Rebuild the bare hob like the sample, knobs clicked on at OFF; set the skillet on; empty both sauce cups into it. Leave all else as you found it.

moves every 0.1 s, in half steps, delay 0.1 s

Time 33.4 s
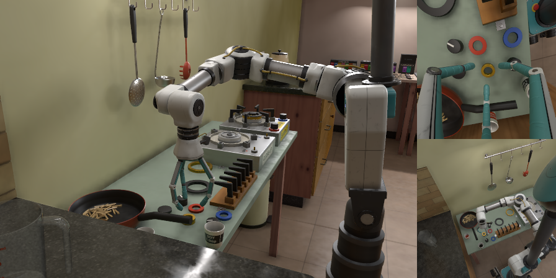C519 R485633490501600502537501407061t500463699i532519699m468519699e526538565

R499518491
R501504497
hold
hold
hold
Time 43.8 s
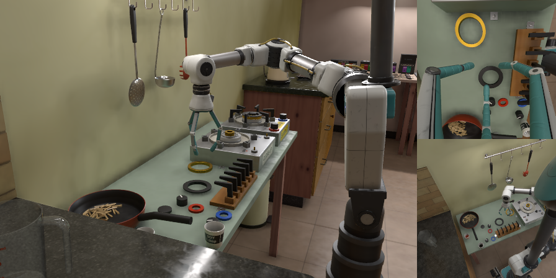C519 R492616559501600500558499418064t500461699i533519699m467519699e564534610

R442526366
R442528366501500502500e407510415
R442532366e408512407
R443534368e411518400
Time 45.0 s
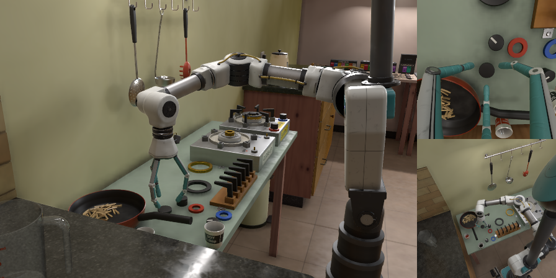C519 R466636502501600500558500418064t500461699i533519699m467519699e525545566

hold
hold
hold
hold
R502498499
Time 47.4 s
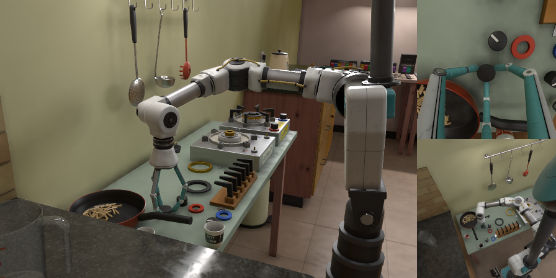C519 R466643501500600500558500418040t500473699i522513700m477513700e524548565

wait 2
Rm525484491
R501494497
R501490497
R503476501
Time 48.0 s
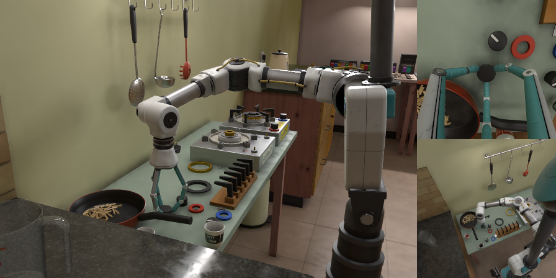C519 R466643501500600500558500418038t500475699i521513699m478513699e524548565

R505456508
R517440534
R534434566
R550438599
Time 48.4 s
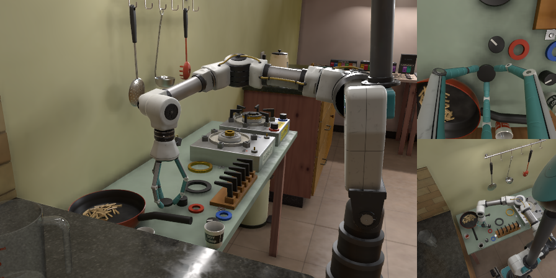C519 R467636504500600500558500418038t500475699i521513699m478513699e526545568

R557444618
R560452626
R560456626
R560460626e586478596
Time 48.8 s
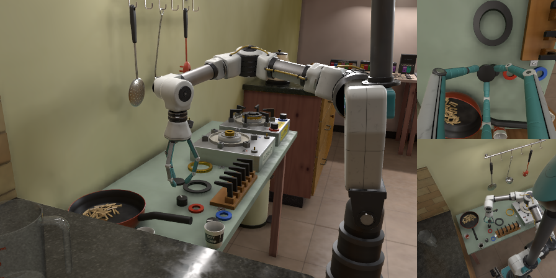C519 R476628524499600500558500418038t500475699i521513699m478513699e536539585

R561462627e593480592
R561464627
R561466627
R561468627
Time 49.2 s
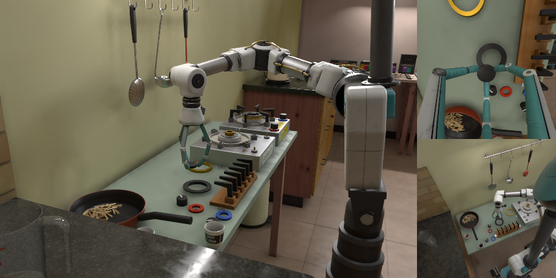C519 R486622545499600500558500418038t500475699i521513699m478513699e551536601

R562470629
R562470629
R562472629e614504557
R562474629e611508550
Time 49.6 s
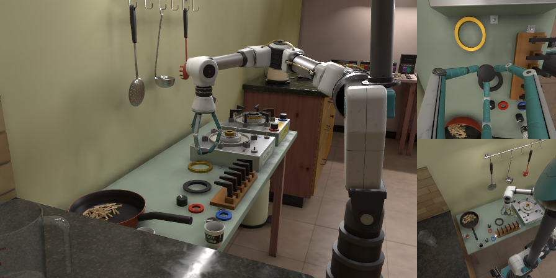C519 R496617567500600500558500418038t500475699i521513699m478513699e569536613

R562476629e608510542
R564478628e602514536
R562478629
R562480629
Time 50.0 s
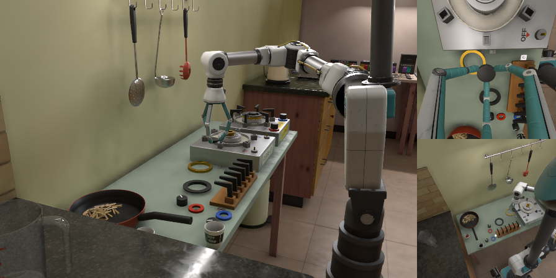C519 R506614589500600500558500418038t500475699i521513699m478513699e588537621

R561484630
R561488630
R563492631
R557500618t500518495i476484490m525485490
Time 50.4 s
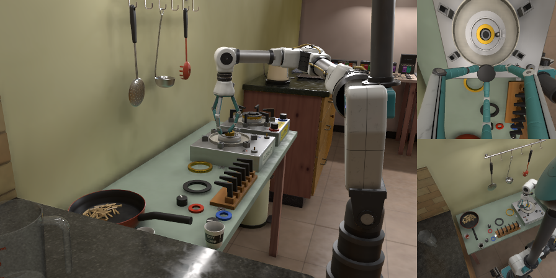C519 R516612611500600500558500418038t500475699i521513699m478513699e603541624

R549510597
R533514565
R517510534
hold
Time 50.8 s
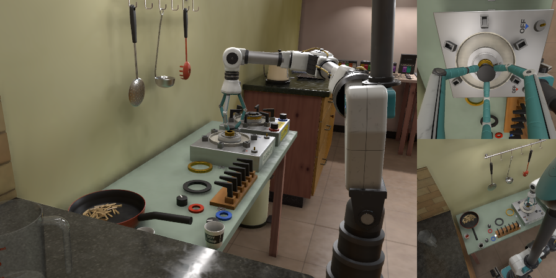C519 R524613627500600500558500418038t500474699i522512699m479513699e613545625

hold
hold
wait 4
R501496494e500494500
hold
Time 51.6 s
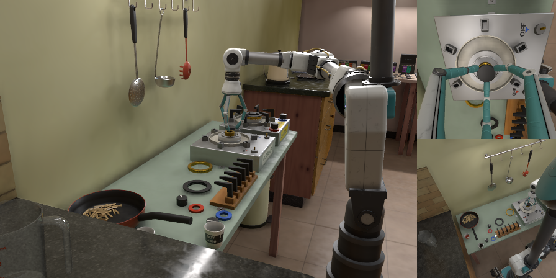C519 R524614628500600500558500418038t500474699i522512699m479513699e614545626

hold
hold
hold
R500502500497500499500
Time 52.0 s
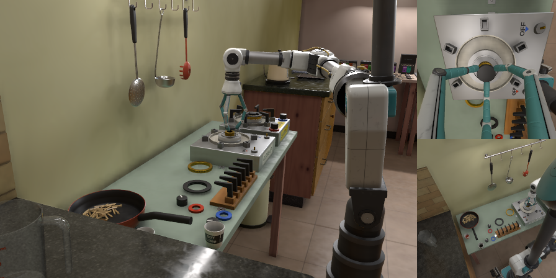C519 R524614627500600500558500418038t500474699i522512699m479513699e614544625

R498510501
R498516501497500499500i475486491m524484491
R499518498
R501512497
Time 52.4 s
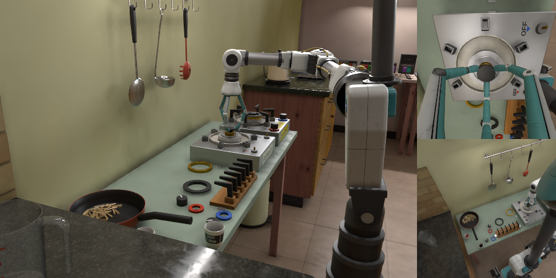C519 R524616628500600499558499418038t500474699i521513699m478513699e613544625

hold
hold
Rt500514497i482488494m519488494
Rt500505499i494496498m506496498
R501498497t500499500i501500500m499500500
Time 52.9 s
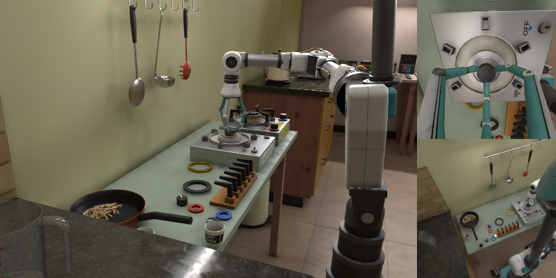C519 R524617628500600499558499418038t500474699i521513699m478513699e613545626

Rt500499500i501501500m499501500
Rt500498500i501501500m499501500
Rt500498500i501501500m499501500
R502496499t500495500i506503500m495503500
R501490497t500489500i510506500m490505500
R496474491t500485500i514507500m487507500
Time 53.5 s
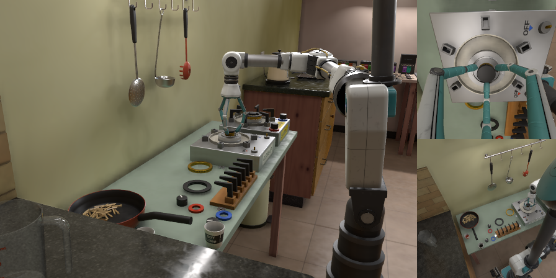C519 R524617628501600499558498418051t500468699i527516699m473516700e613545626

R486456478t500483500i515508500m485508500
R462454449t500483500i515508500m485509500
R439464420t500483501i515509500m485509500
R420484399t500485501i514508500m486508500e415474491
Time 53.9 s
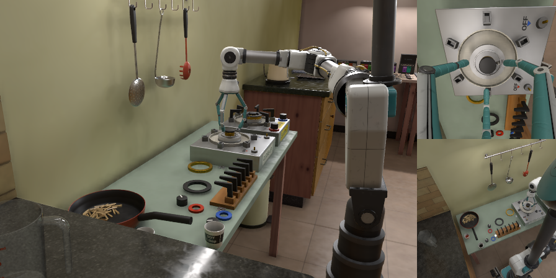C519 R520612624500600498558499418095t500445699i546527700m454527700e611543625

R413502392t500492500e405472486
R413516392501500502500
R416528392
R418544396501500502500
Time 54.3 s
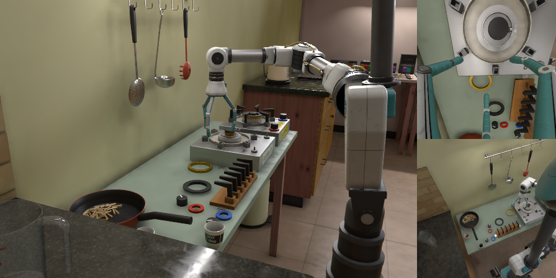C519 R506612607500600499558499418119t500434700i557533700m443533700e595539623

R425560403501500502500
R442584426
R463602450501500502500
R484604475
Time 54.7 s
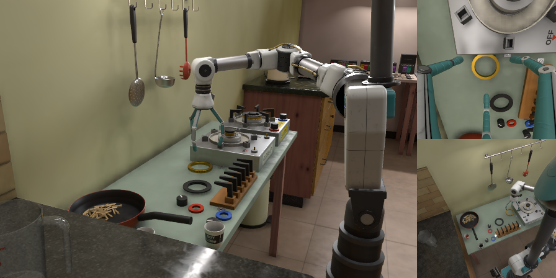C519 R494623592500600500558500418119t500434700i557533700m443533700e580539619

R495588489
R499556496
hold
hold
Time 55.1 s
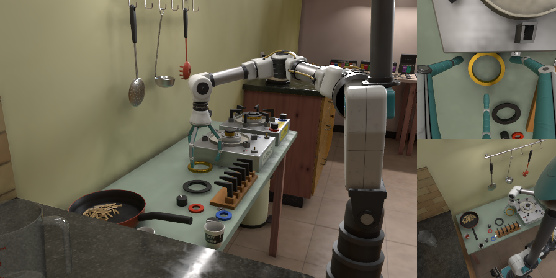C519 R492637590500600500558500418119t500434700i557533700m443533700e575546618

hold
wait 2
R503508498t500503500i498499500m502499500e500500500
R503520498t500505500i496498500m504498500
R503530498t500505500
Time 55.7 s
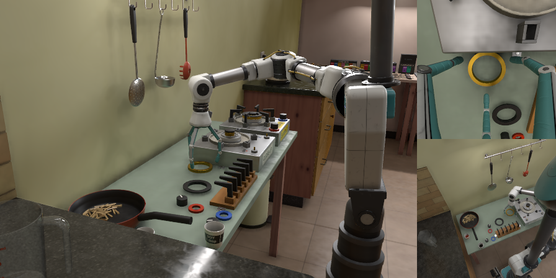C519 R492638590500600500558500418118t500435699i557533700m443533700e575546618

R501532497t500501500i500499500m501500500
R501522497t500509500i489493500m511494500
Rt500501500i498499500m501499500
Rt500505500i492496500m507496500
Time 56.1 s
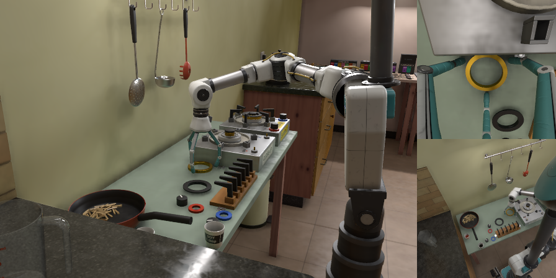C519 R492643590500600500558500418106t500441700i552529700m449530700e574547617

Rt500496500i504502500m496502500
Ri503502500
R502498499i504503500
Ri501501500
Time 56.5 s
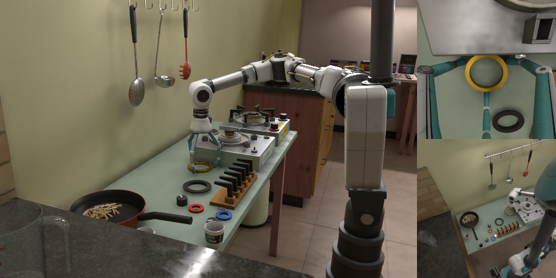C519 R492644590500600500558500418105t500441700i551529700m449529700e574548617

hold
R502498499
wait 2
R502498499t500506500i496497500m504497500
Rt500510500i491494500m509495500
Rt500505500i494496500m506497500
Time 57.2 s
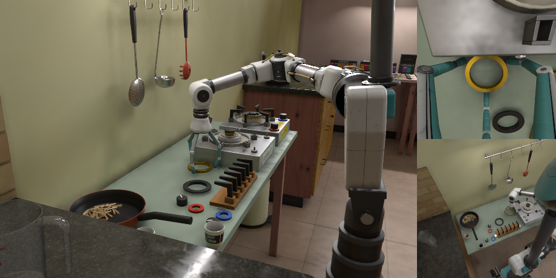C519 R492644590500600500558500418101t500444700i550529700m450529700e575548617

Rt500511499i486492499m515491499
Rt500518498i477487497m525485497
Rt500520497i475486496m526484496
Rt500518498m526484496
hold
Ri476486497
hold
R502494499
R502490499
R503474498
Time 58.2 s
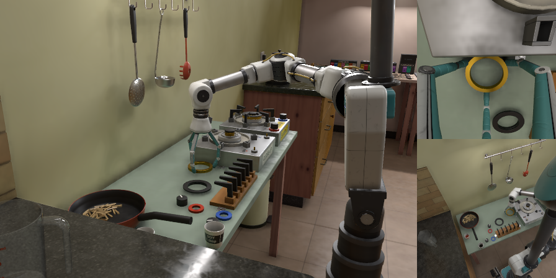C519 R493644590500600500558500418093t500448699i546527699m453527700e575548617

R502452496
R502422496
R502392496
R506374501
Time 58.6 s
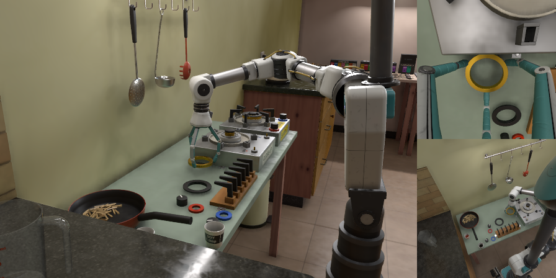C519 R493636591500600500558500418093t500448699i546527699m453527700e576546618

R512370511500502500500e523452502
R533390536502506499500
R556418564500512500500
R577444586500516500500
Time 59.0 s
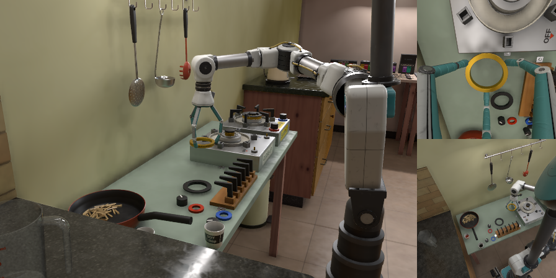C519 R495617594500600500556501417093t500448699i546527699m453527700e580538618

R586462599500516500500
R590472601500516500500
R590476601500516500500
R590484601500516500500
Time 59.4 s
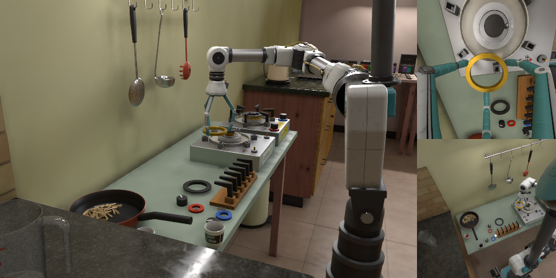C519 R509611610499600500548500413093t500448699i546527699m453527700e596539623

R588494603502516499500i475487496m525483496
R574512585501514497500
R547534553
R523542521
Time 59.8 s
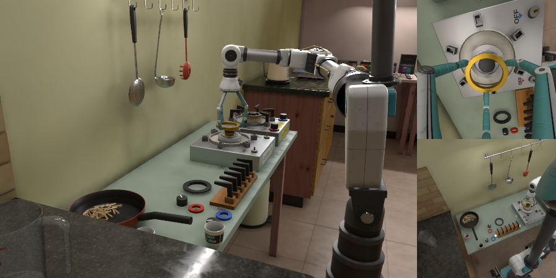C519 R523611627499600500540500409093t500448699i545527699m452527700e611543625

R507530503
hold
hold
hold
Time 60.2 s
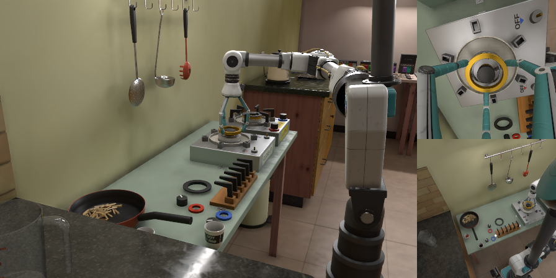C519 R524616628500600500540500408093t500448699i545527699m452527700e614545626

hold
Ri477486497m526484496
hold
R499494496
hold
R499494496
hold
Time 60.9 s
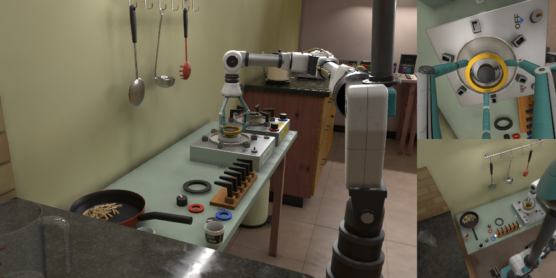C519 R524616628500600500540500408093t500448699i545527699m452527700e613545626

hold
R502502496
R502512496499500503500
R502518496
R501520497
R501512497
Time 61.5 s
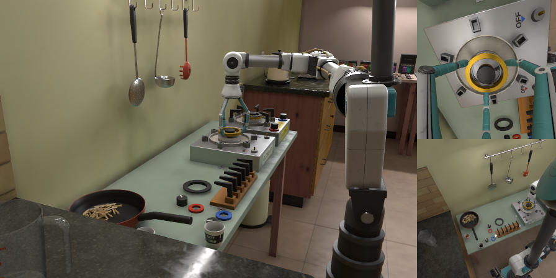C519 R524618628499600500540500408093t500448699i545527699m452527700e614546626

hold
hold
hold
Rt500509500i488493499m514492499
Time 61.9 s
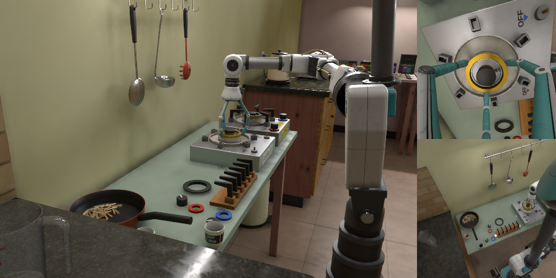C519 R524620628499600500540500408093t500448699i545527699m452527700e614546626

Rt500499500i500500501m500500501
Ri501500500m499500500
Rt500499500i501501500m499501500
Rt500499500i501501500m499501500
Rt500498500i502501500m498501500
Rt500491500i507504500m493504500
R502492496t500487501i510506500m490506500
R498474489i508504500m494504499e496490501
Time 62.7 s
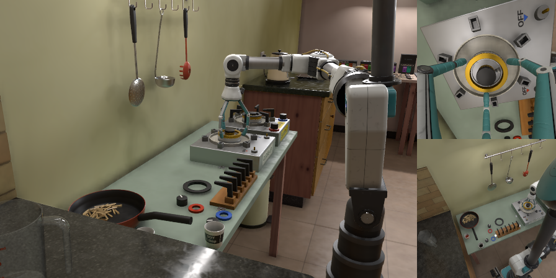C519 R524620628499600500540500408110t500439699i552531700m445531700e614546626

R493458478t500496500e491484501
R480452447e473480499
R467458412e461480499
R456472385e446480494
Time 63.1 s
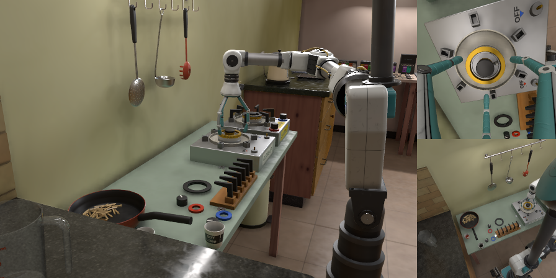C519 R522615624499600500540500408122t500432699i558533700m442534699e613544625

R452486374e437478491
R452500371e430482491
R452510371499500498500e423482488
R452516371e420484483
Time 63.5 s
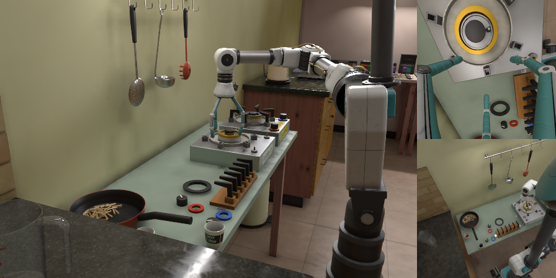C519 R514613604499600500540500408122t500432699i558533700m441534699e603540624

R452520374
R452524374
R452528374
R453532376
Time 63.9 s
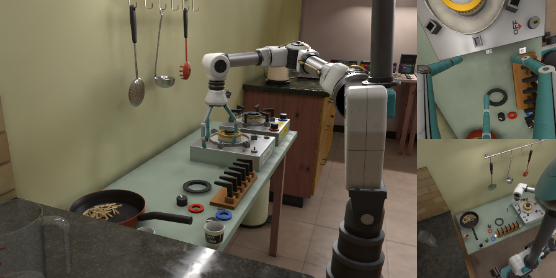C519 R506617583500600500540500408122t500432699i558533700m441534699e588537621

R454536377e407502463
R455542379e405502457
R456548381
R456556385
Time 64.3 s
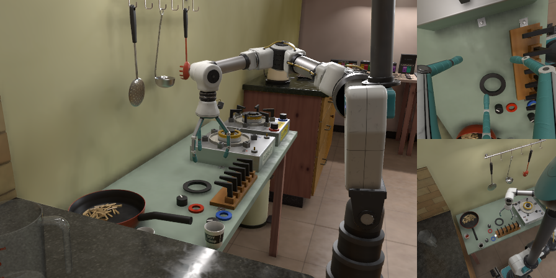C519 R498623563500600500540500408122t500432699i558533700m441534699e572537615

R459562393
R469562415
R478558440
R489540469
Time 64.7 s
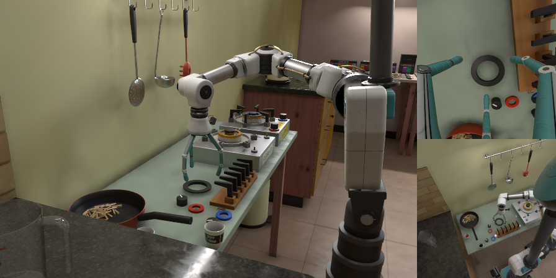C519 R491634546500600500540500408122t500432699i558533700m441534699e556540606

hold
R501504494
hold
hold
